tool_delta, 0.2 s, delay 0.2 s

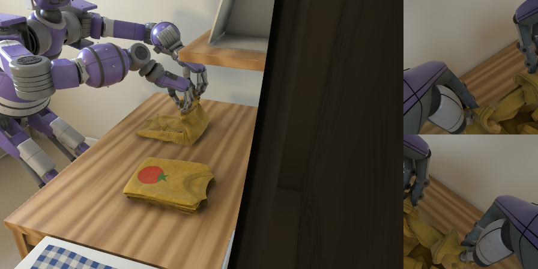R -48 457 1010, 18 97 14, 98 -18 -7, 0, tips 16 38 125, 21 52 126, 7 51 126, -12 47 121. L -11 457 1134, 9 97 -21, -88 18 44, 0, tips 10 -47 121, 21 -56 125, 3 -60 127, -13 -50 122. Base. Camera 592, 2 49 87, 100 -3 0

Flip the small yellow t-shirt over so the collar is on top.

R500501501t504542478i497474487m498486492r500500500 L500499501500500500500t509473485i499521490m502515492r500500500 B474500500
